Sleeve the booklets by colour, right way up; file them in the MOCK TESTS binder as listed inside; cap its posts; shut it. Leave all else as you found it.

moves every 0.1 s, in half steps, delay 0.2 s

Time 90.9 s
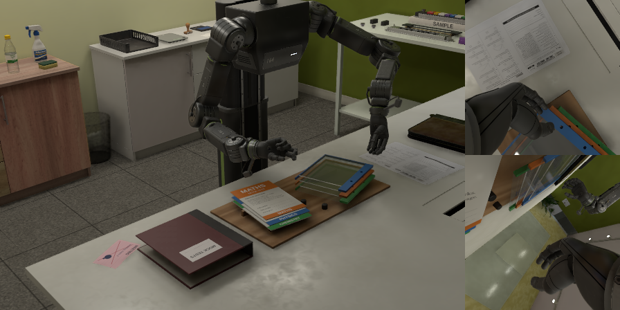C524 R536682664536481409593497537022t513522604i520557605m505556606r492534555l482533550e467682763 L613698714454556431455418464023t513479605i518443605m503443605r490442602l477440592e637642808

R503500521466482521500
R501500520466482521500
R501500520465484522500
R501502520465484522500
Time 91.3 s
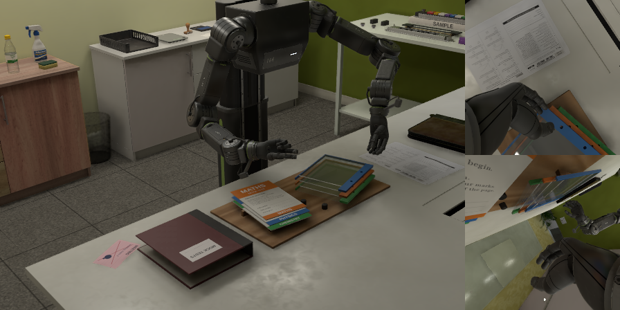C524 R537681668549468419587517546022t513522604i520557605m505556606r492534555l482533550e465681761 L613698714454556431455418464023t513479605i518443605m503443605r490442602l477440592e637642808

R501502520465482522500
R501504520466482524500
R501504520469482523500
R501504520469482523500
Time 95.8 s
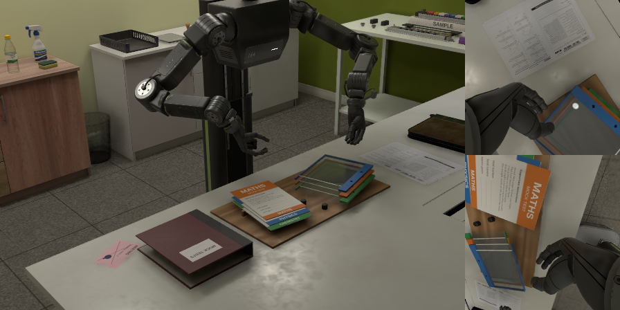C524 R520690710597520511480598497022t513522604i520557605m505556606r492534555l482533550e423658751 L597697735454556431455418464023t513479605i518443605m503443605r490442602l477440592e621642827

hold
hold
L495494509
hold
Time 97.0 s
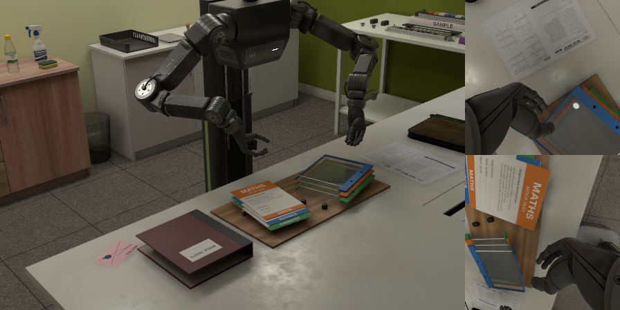C524 R521691709597521511479598498022t513522604i520557605m505556606r492534555l482533550e423658752 L597699734454556431455418464023t513479605i518443605m503443605r490442602l477440592e621642827

L485556484
L486534485
L489516491
L494504495
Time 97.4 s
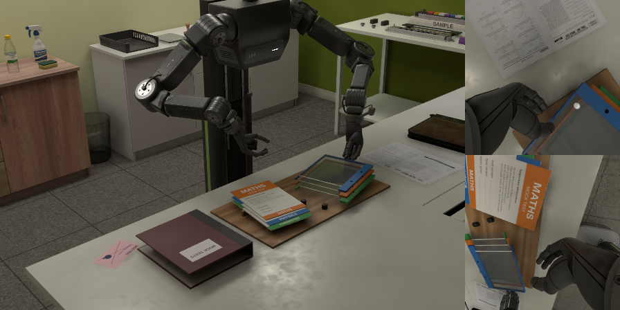C524 R521691709597521511479598498022t513522604i520557605m505556606r492534555l482533550e423658752 L595712730454556431455418464023t513479605i518443605m503443605r490442602l477440592e616648823

L494500492
L491498486
L487498481
L486498480
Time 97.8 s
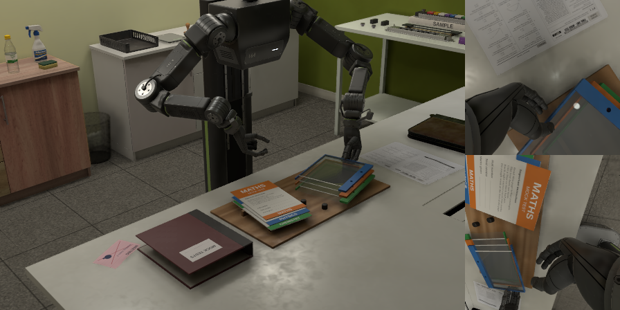C524 R521691709597521511479598498022t513522604i520557605m505556606r492534555l482533550e423658752 L594714728454556431455418464023t513479605i518443605m503443605r490442602l477440592e615649821

L486498480497500500500
L486498483495500503500
L491498489
L495498496496500502500
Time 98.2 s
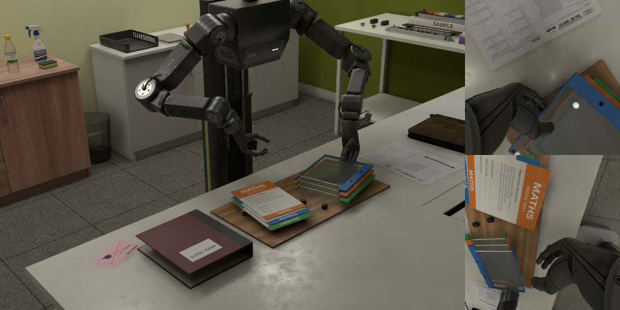C524 R521691709597521511479598498022t513522604i520557605m505556606r492534555l482533550e423658752 L591714724454556431455418464023t513479605i518443605m503443605r490442602l477440592e612650817

L499494502489500509500
L503490505483498517500
L505488507477498523500
L506488508476496524500
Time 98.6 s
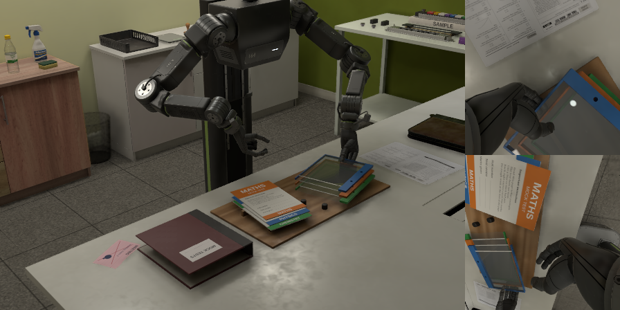C524 R521691709597521511479598498022t513522604i520557605m505556606r492534555l482533550e423658752 L590713723452550428459415468023t513479605i518443605m503443605r490442602l477440592e612651819

L505490507476496527500
L503492505479496530500
L505494504484494531500
L505494504488494532500
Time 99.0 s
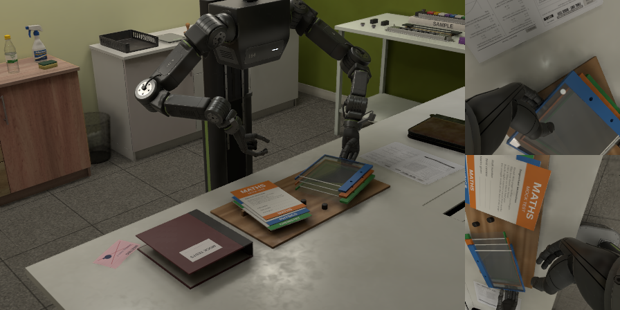C524 R521691709597521511479598498022t513522604i520557605m505556606r492534555l482533550e423658752 L590711723448535422471407478024t513479605i518442605m503442605r490442602l477440592e613653824

hold
L503498503496498510500
L502498501
L500498503499500502500t500497500i500503500m500502500r500503500l500503500
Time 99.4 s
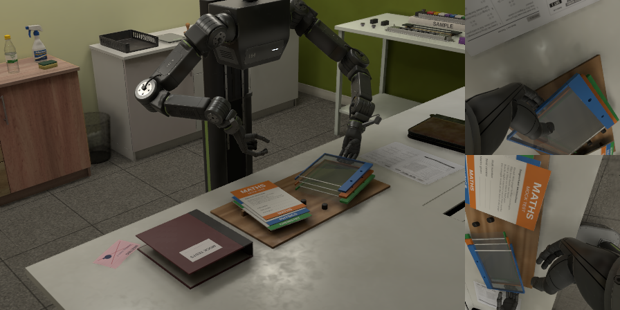C524 R521691709597521511479598498022t513522604i520557605m505556606r492534555l482533550e423658752 L591710723445519418489402485024t513479605i518442605m503442605r490442602l477440592e612656828

Lt500494500i500505500m500504500r500505500l500505500
Li500505500m500504500r500505500l500505500
Lt500495500i500505500m500504500r500506500l500505500
L499500502t500495500i500505500m500504500r500506500l500505500
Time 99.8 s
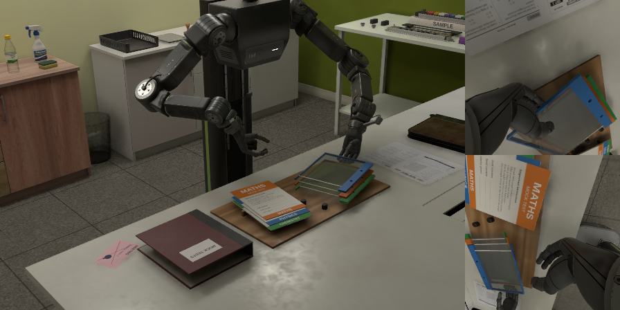C524 R521691709597521511479598498022t513522604i520557605m505556606r492534555l482533550e423658752 L591710723445517418490401486019t513476605i518444605m503444605r490444602l477443592e612656828

Lt500496500i500506500m500504500r500506500l500505500
Lt500495500i500506500m500505500r500506500l500505500
Lt500495500i500506500m500505500r500506499l501505500
Lt500500499i500502499m500505500r500501499l501505500
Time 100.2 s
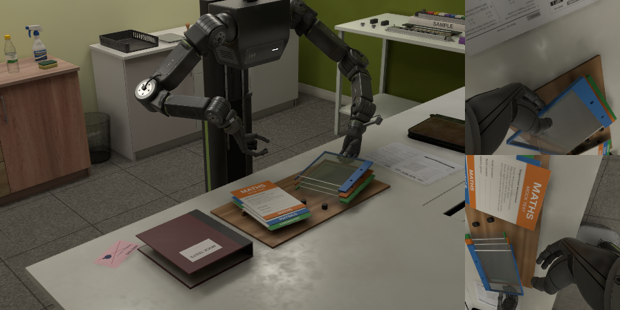C524 R521691709597521511479598498022t513522604i520557605m505556606r492534555l482533550e423658752 L591710723445517418490401486008t513470605i518450606m503449605r489451603l476449592e612656828

Lt500500499m500505500l501504500
Lt501488496i499507498m500501499r500502499l500505500
Lt503469487i499515494m500504497r501503499l500501500
Lt506457473i498524488m501509494r501505498l501502499
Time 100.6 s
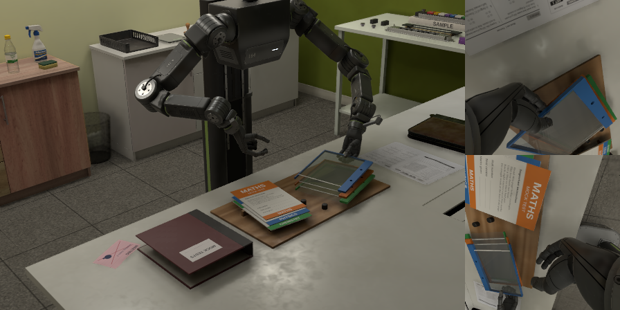C524 R521691709597521511479598498022t513522604i520557605m505556606r492534555l482533550e423658752 L591710723445517418490401486005t513472605i518453605m503454606r489453602l477454592e612657828

Lt507456469i497528484m501512493r501505498l501503499
L500498503
Lt505459470i497529483l501503499
hold
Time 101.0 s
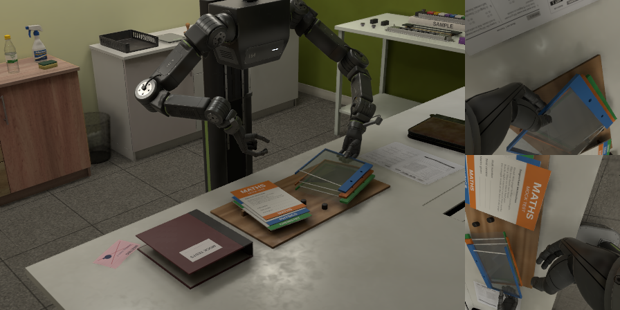C524 R521691709597521511479598498022t513522604i520557605m505556606r492534555l482533550e423658752 L591710723445517418490401486000t515466604i518453606m505454605r490455602l477456592e612657828

Ll502503499
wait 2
L500478503493500505500
L500458503485500511500
L500448503478500516500
L500452503473500519500
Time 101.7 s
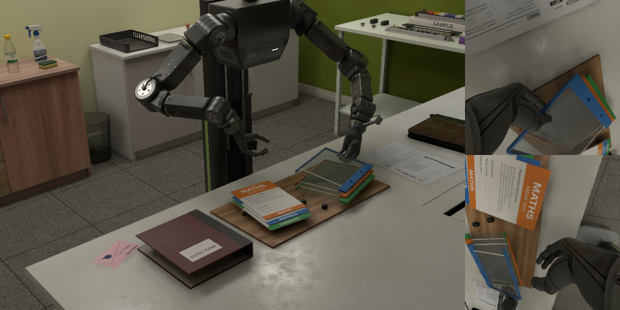C524 R521691709597521511479598498022t513522604i520557605m505556606r492534555l482533550e423658752 L591709723445516418491401487000t515466604i518453606m506454605r490456601l477457592e612656828

L499458502468500522500
L498466506463500524500
L497474513463496521500t503459471i497530483l499500500
L494484522466490518500
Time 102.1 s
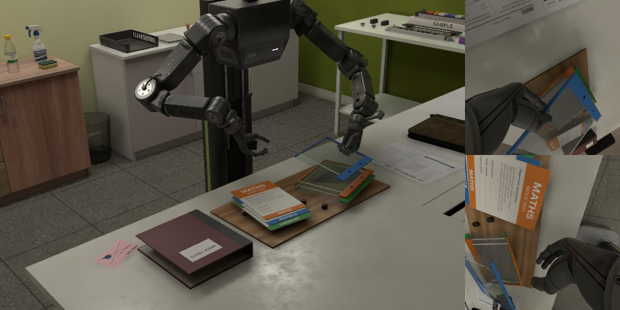C524 R521691709597521511479598498022t513522604i520557605m505556606r492534555l482533550e423658752 L591700723445498417502400502000t515466604i518453606m506455604r490457601l478459591e612659833

L491492535470482513500
L488500545472476510500
L484504555477472509500
L483506562478468507500
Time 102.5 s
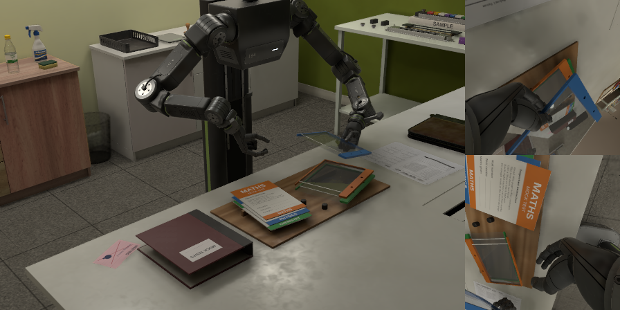C524 R521691709597521511479598498022t513522604i520557605m505556606r492534555l482533550e423658752 L590696726450475417512403522000t515466604i518453606m506455604r490457601l477459591e607666841

L485506566482466506500
L486504568483464504500
L486504568486462504500
L489502567489460504500
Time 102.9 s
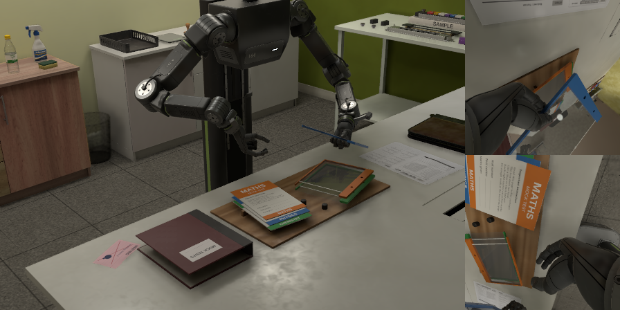C524 R521691709597521511479598498022t513522604i520557605m505556606r492534555l482533550e423658752 L588697736468462413510408537000t515466604i518453606m506455604r490457601l477459591e599672855

L489502567492460503500
L490500566495460503500t502459471l500501500
L492500567497460503500
L495500567497458503500
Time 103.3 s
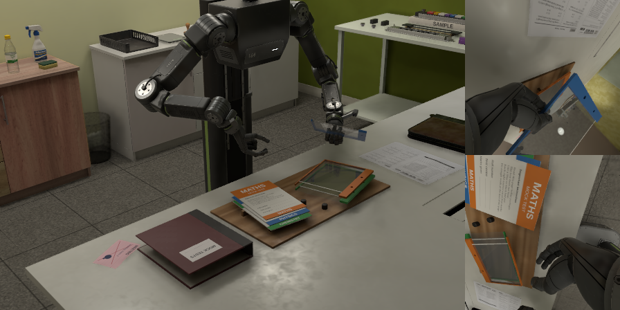C524 R521691709597521511480598498022t513522604i520557605m505556606r492534555l482533550e423658751 L587697748489456411502410544000t515466604i518453606m506455604r490457601l477459591e589676869

L495498567500458503500
L493498566502460501500e438498550
L496498565504460501500e445494545
L496498565507460501500t502459471i497530482l502501499e443494541
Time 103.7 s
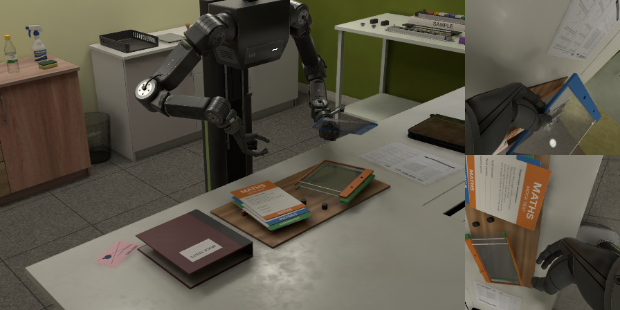C524 R521691709597521511480598498022t513522604i520557605m505556606r492534555l482533550e423658751 L587698761515456412491410543000t515467604i518453606m506455604r490457601l477459591e577676881

L496498565509460502500
L496498565511460502500
L497498564511462502500
L497498564513462501500
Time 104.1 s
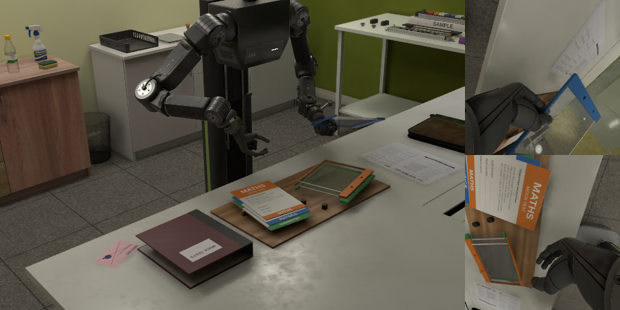C524 R521691709597521511480598498022t513522604i520557605m505556606r492534555l482533550e423658751 L587698773536460416482408535000t515467604i518453606m506455604r490457601l478460591e568674889

L497498564514462502500
L497498561516464500500t501459472i497530482l501500500
L497498543510474501500
hold
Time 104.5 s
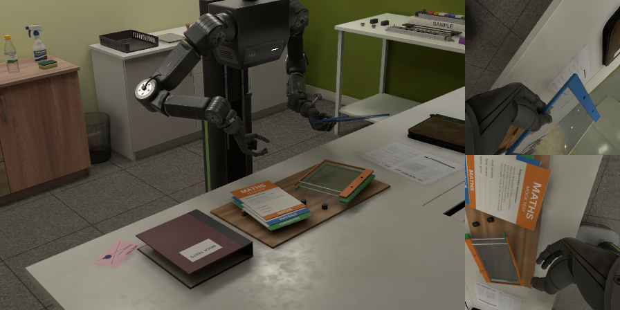C524 R521691709597521511480598498022t513522604i520557605m505556606r492534555l482533550e423658751 L587698783553467422477406524000t515467604i518453606m506455604r490457601l478460591e561672893

L500500506
hold
hold
hold
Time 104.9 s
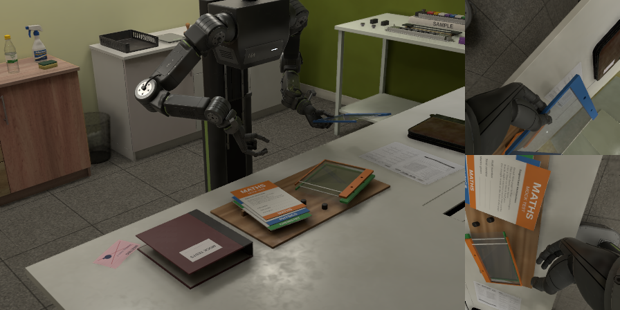C524 R520691709597521511480598498022t513522604i520557605m505556606r492534555l482533550e423658751 L587698789562471427475405516001t514467605i518454606m506455604r490457601l479459591e556672894

hold
hold
L501500498
hold
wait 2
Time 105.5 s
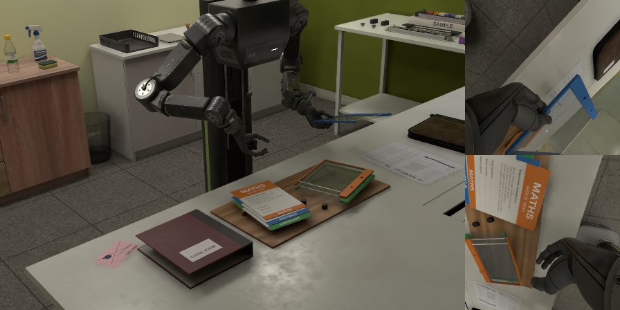C524 R521691709597521511479598498022t513522604i520557605m505556606r492534555l482533550e423658751 L587698789562471427475405517001t514467605i518454606m506455604r490457601l479459591e556672894

B499500500
B490498500
B476494501
Lt502458471i497529483m498510495r500502500 B464491501
B461491501
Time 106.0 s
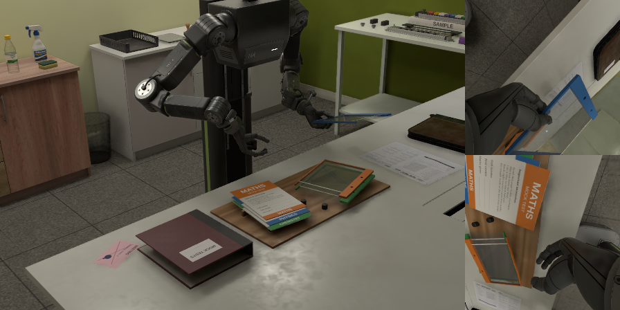C524 R519692710597521511479598498022t513522604i520557605m505556606r492534555l482533550e419658754 L586699790562471427475404516001t514467605i518454606m506455604r490457601l479459591e552672897

Lm500509496 B467493501
Li497529483m502506498r501504499 B482496501
hold
Lm501508496l500501499
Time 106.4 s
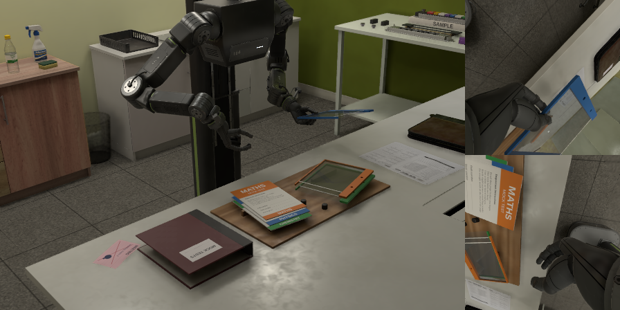C524 R505691721597520511480598497022t513522604i520557605m505556606r492534555l482533550e409658761 L572698800562470427474405517000t513467605i518453606m502455604r490457602l479459591e542672904

hold
hold
hold
hold
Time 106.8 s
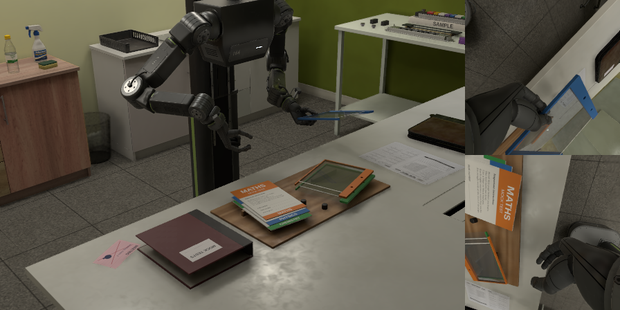C524 R507691720597521512479598498022t513522604i520557605m505556606r492534555l482533550e409658762 L574699799562471427475405516001t513467605i518453606m503455605r490457602l478459591e541672905

hold
hold
L500528500509498505500
L499556502519494509500
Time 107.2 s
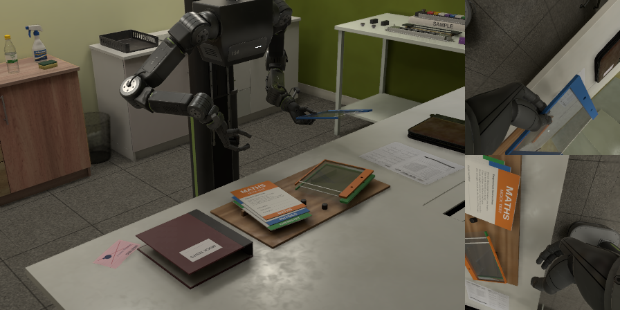C524 R506691720597521512480598497022t513522604i520557605m505556606r492534555l482533550e409658762 L573698800562471427475405517001t513467605i518453606m503455605r490457602l478459591e541672905

L497578500526492512500
L497582500529492512500
L498580499528494514500
L498574499525494511500
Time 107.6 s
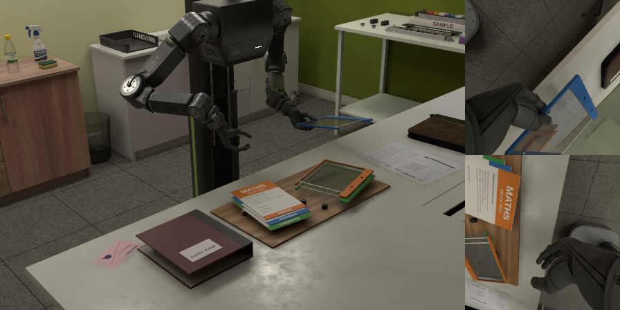C524 R506691720597521512480598497022t513522604i520557605m505556606r492534555l482533550e409658762 L573706800565480427478403507001t513467605i518453606m503455605r490457602l478459591e539674902

L500562500516496509500t502459472r500505498
L499548502509496505500
L500530503
hold
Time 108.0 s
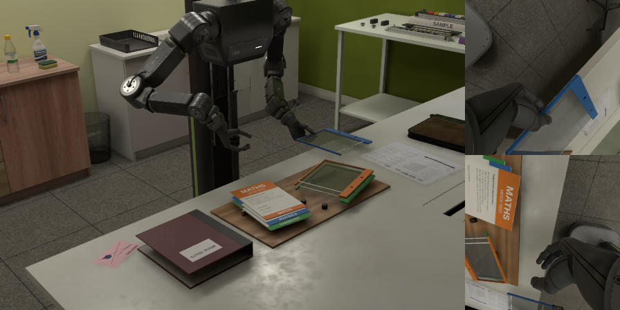C524 R506691720597521512479598498022t513522604i520557605m505556606r492534555l482533550e409658762 L572720799569495428485401492001t513467605i518454606m503455605r490457602l478459591e538677897

hold
Lr501505497
Ll499500500
Lt501467481i498522488m501506497r501504498
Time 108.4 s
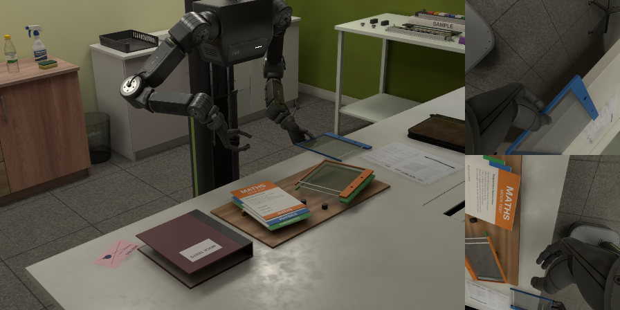C524 R506691720597521512480598498022t513522604i520557605m505556606r492534555l482533550e409658762 L572724799570497428486401490001t513468605i518454606m503455605r490457602l478459591e537678895

Lt499488496i499508497m500502499r500501500l501500500
Lt500501500i500499500m500499500r500499500l501500500
Lt500501500l500499500
Lt500501499i500498500m500498500r500498500l500498500
Lt500501499i500498500m500497500r500497500l500497500
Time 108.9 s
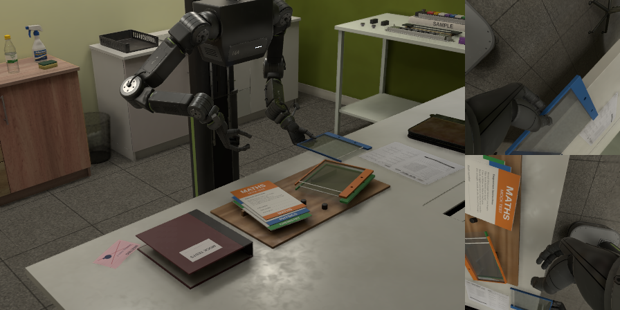C524 R506691720597521512480598498022t513522604i520557605m505556606r492534555l482533550e409658762 L572724799570497428486401490003t514470605i518453606m503455605r490457602l478459591e537678895

Lt499504499i500494499m500494500r500492500l499494500
Lt499509499i500491499m500490500r500489500l498487501
Lt499507500m500493500r500490500l499490501
Lt500504500i500496500l499491501
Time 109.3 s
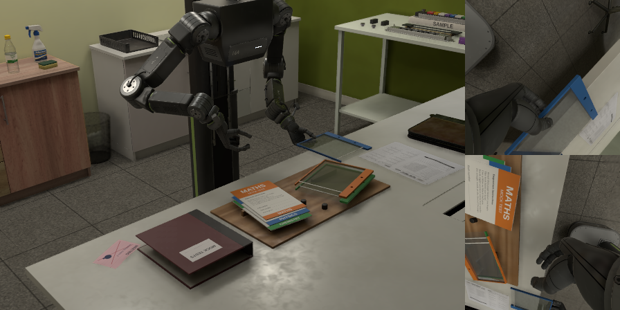C524 R506691720597521512480598498022t513522604i520557605m505556606r492534555l482533550e409658762 L572724799570497428486401490009t514472604i518450606m503451605r490453602l478455591e537678895

Ll500495500
hold
Lt500499500i500501500
hold
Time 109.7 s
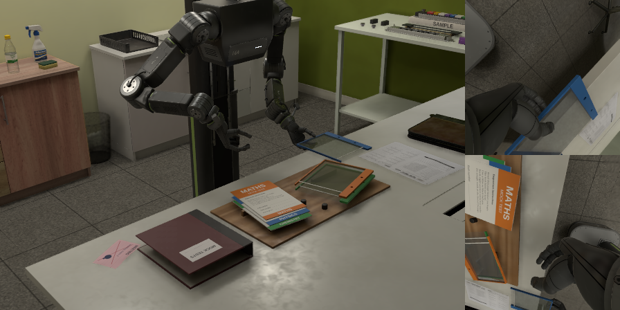C524 R506691720597521512480598498022t513522604i520557605m505556606r492534555l482533550e409658762 L572724799570497428486401490022t513479604i518443605m503444605r490443602l476443592e537678895

hold
Rt500499500i500501501
Rt500492501i500509502m500506501r500499504l501500501
Rt500481502i499521502m500516502r499501521l501498511
Rt500473499i498525499m499522501r497523542l499508532
Rt500476498i497522497m498525499r498552540l496535538
Rt500485497m498519498r499551523l492551524
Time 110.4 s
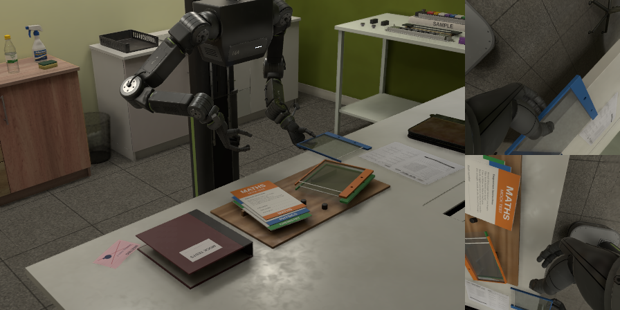C524 R506691720597521512480598498039t512514606i520567608m505563607r491532563l483532553e409658762 L572724799570497428486401490021t513478604i518444605m503444605r490443602l477442592e537678895

Rr500530505l495542505
Rm500504499r500512499l499524494
Rr500507499
Rr500505499l500505497
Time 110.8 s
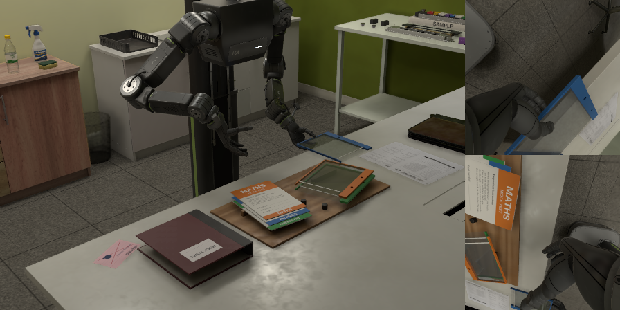C524 R506691720597521512480598498081t512490603i518589604m503589606r490583603l476578590e409658762 L572724799570497428486401490021t513478604i518444605m503444605r490443602l477442592e537678895

Rl500502499
hold
hold
hold
hold
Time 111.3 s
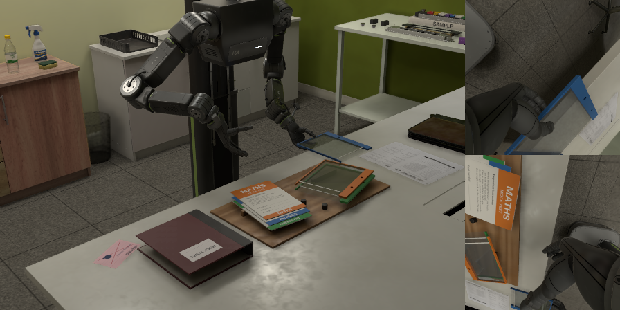C524 R506691720597521512480598498081t512490603i517589604m504590605r489590602l477588586e409658762 L572724799570497428486401490021t513478604i518444605m503444605r490443602l477442592e537678895

R496494499t500502501i500499501m500499500r500499500 L496500505
R476468482499508504500t500511501i500490501m500494500r500494500l500496502 L480500523
R453440462498516509500t500516501i500485501m500488500r500488500l500492504 L460498542
R437420448498524511500t500511501m500488500r500489500 L451484553
R431414442497526513500i500490500m500488500r500489500l500495503e461436484 L453466552
R434420442498528514500t501502499i500488500m500488500r500488500l500492502e462430483 L467432538500500500500
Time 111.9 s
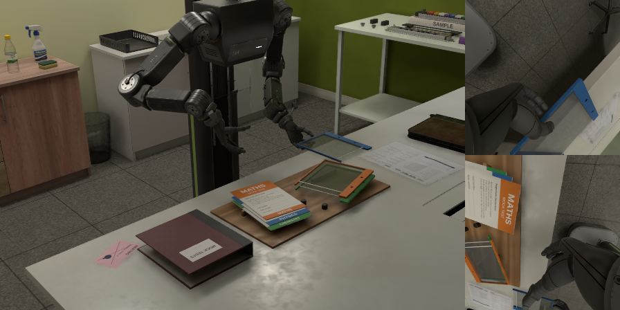C524 R502687717597523507477597498071t512498604i517579606m504583605r489584602l477584588e406655761 L569724802569497428486401490021t513478604i518444605m503444605r490443602l477442592e536676898

R438434446500528516500t500502498i500488500m500488500r500488500l500490502e466428481 L480402523
R442452447502532515500t500506499i500489500m500488500r500488500l500488501e473438485 L488384514
R444472451503534518500t500509500i500495500m500488500r500488500l500492499e478442486 L491384511
R450490457504536520500t500511500i500494500m500495500r500495500e486456488 L496418507
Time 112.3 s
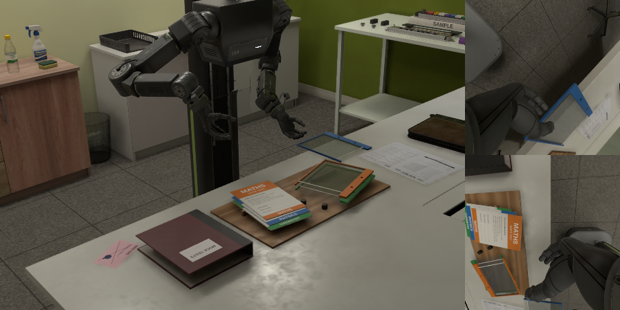C524 R490673706595531491469595502048t513505605i517565605m504568605r489568602l477572593e400644759 L562714810569498428486401490021t513478604i518444605m503444605r490443602l477442592e533670906

R456508465504538520500t500511500m500495500r500495500l500494499e494470489 L499456504
R464526469507538519500t500504500i500499500m500499500
R468542475507538519500t501511497i500493498m500495498l500495500
R473552479507536519500t500502500i500499500m500499500l500498500 L503500500
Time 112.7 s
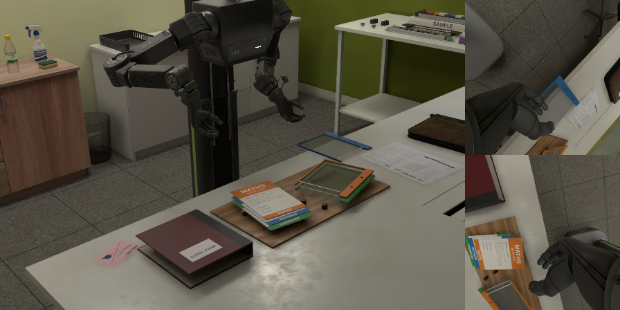C524 R480671698587542473460591512028t513517605i517557606m504558606r489558602l477563592e397635757 L561699811569498428487401490021t513478604i518444605m503444605r490443602l477442592e532667910

R478560483507536519500t500506499i500497500m500499500l500499500
R481568486507536519500t501516495i500493498m500496499
R485576487508538518500t500501500i500501500m499500500
R488582490508538518500t499495502i500504501m500502501
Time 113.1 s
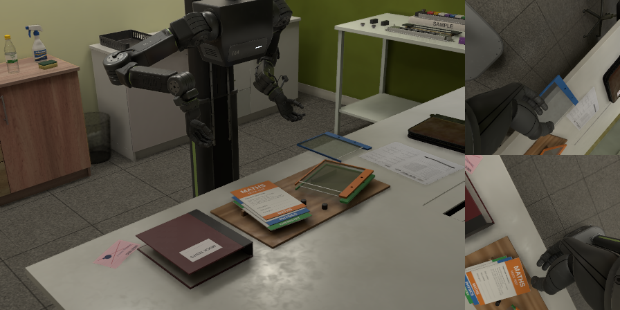C524 R474680693573553457454585526019t513523604i517554605m504555605r489556602l477558592e398633754 L561698811569497428486401490021t513478604i518444605m503444605r490443602l477442592e532667910

R487578491506536518500t499491503m500503501
R488554495504526514500e525470456
hold
hold
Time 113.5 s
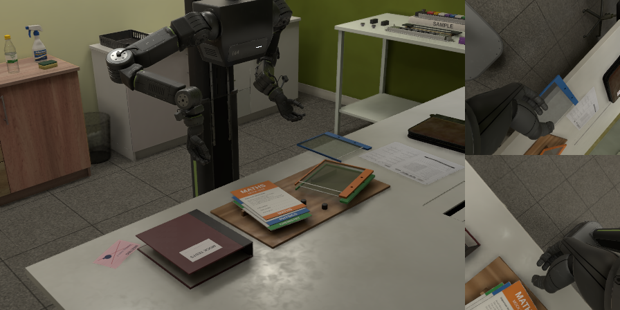C524 R471695690556562445453578540018t512524604i517555605m503555605r489556602l477558592e402629745 L561698811569497428486401490021t513478604i518444605m503444605r490443602l477442592e532667910

L500500503
hold
hold
hold
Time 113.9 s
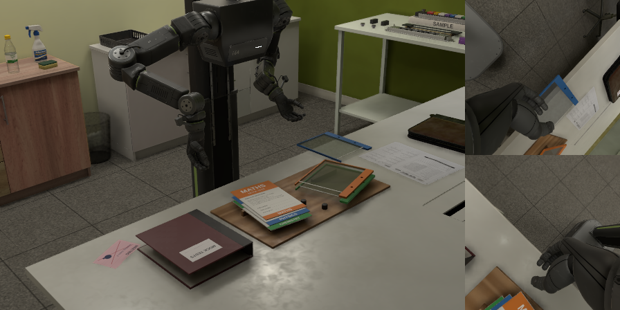C524 R470698690550564442453576544020t512523605i517555606m503556605r489556602l477558592e403626743 L561698811569497428486401490021t513478604i518444605m503444605r490443602l477442592e532667910

hold
R502498501 L503500503
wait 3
B501501500
B506507500
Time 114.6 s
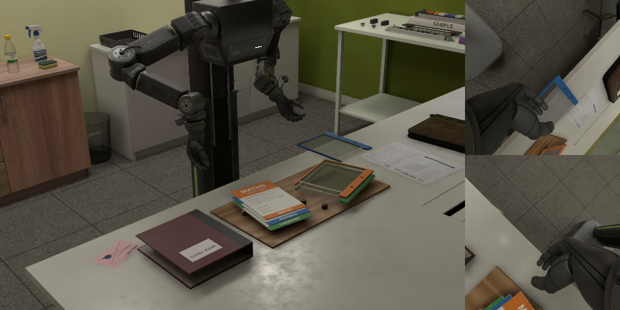C524 R470698689550564442453576544020t512523605i517555606m503556605r489556602l477558592e403626743 L561698811569497428486401490021t513478604i518444605m503444605r490443602l477442592e532667910

B516518499
B526529498
B533535498
B534536498
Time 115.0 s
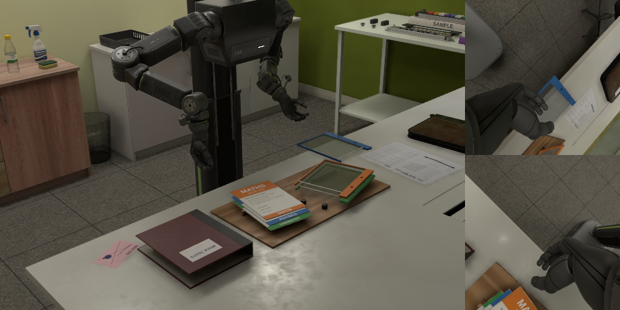C524 R475698690551564442453577544020t512523605i517555606m503556605r489556602l477558592e408626743 L567698811569497428485402490021t513478604i518444605m503444605r490443602l477442592e537667911

B529532498
L492498501 B520522499
B509510500
hold
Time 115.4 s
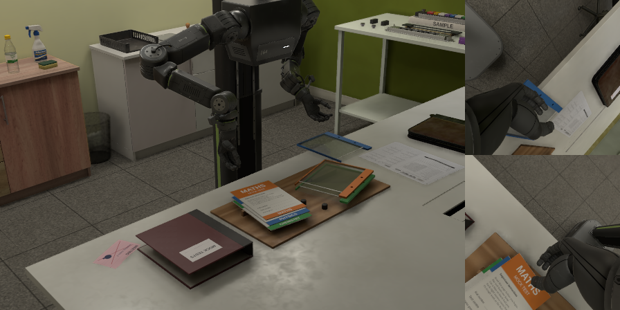C524 R498698689549565442452576544020t512523605i517555606m503556605r489556602l477558592e430626743 L591699810569498428487401490021t513478604i518444605m503444605r490443602l477442592e561667909

hold
hold
hold
hold
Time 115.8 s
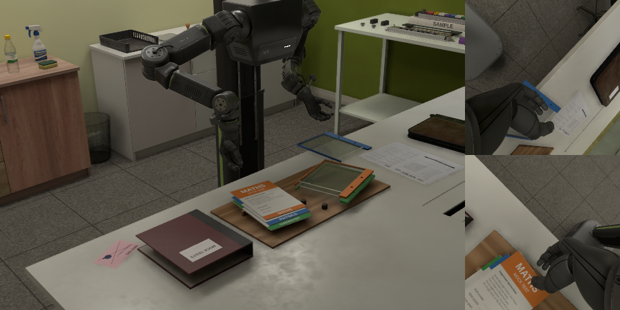C524 R497698689550564442453577544020t512523605i517555606m503556605r489556602l477558592e431626743 L589698810569497427486401490021t513478604i518444605m503444605r490443602l477442592e561667910

hold
hold
hold
hold
